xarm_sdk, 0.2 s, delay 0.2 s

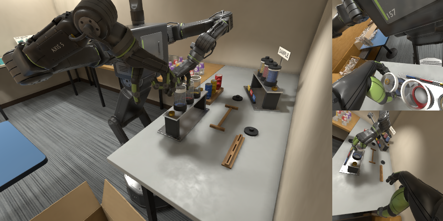R 401 -370 366, 0 -1 -100, 46 89 -1, 77, tips 15 1 124, 24 92 125, 6 93 126, -10 40 66, -21 39 59. L 293 -56 236, 1 0 -100, 71 70 0, 52, tips 15 -14 125, 24 -81 126, 6 -81 125, -10 -43 56, -22 -42 51. Base. Camera 683 -686 573, -52 68 -53, 81 58 -6
right.set_servo_cartesian([401.0, -369.9, 365.5, -179.5, -0.1, 152.8])
right.set_gripper_position(678)
right.move_thumb(14.9, 0.9, 124.4)
right.move_index(24.0, 92.4, 125.5)
right.move_middle(6.4, 92.6, 125.5)
right.move_ring(-9.7, 40.4, 66.2)
right.move_little(-21.4, 39.1, 59.2)
left.set_servo_cartesian([293.0, -56.0, 236.2, 179.7, 0.6, 134.7])
left.set_gripper_position(458)
left.move_thumb(15.5, -14.2, 124.6)
left.move_index(24.1, -81.0, 125.8)
left.move_middle(6.4, -80.9, 125.3)
left.move_ring(-10.0, -42.6, 55.8)
left.move_little(-22.0, -41.8, 50.7)
base.move(0.0, 0.0, 0.0)

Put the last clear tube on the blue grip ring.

right.set_servo_cartesian([401.4, -370.6, 365.1, -179.6, -0.1, 152.8])
right.set_gripper_position(676)
right.move_thumb(15.2, 0.8, 124.5)
right.move_index(24.0, 92.6, 125.5)
right.move_middle(6.3, 92.9, 125.4)
right.move_ring(-9.7, 40.4, 66.3)
right.move_little(-21.2, 39.1, 59.3)
left.set_servo_cartesian([293.9, -57.5, 234.4, 179.6, 0.4, 134.7])
left.set_gripper_position(325)
left.move_thumb(17.0, -35.8, 121.2)
left.move_index(22.8, -69.3, 124.6)
left.move_middle(6.3, -68.9, 122.3)
left.move_ring(-10.5, -42.1, 56.4)
left.move_little(-21.7, -41.7, 50.6)
base.move(0.1, 0.1, 0.0)
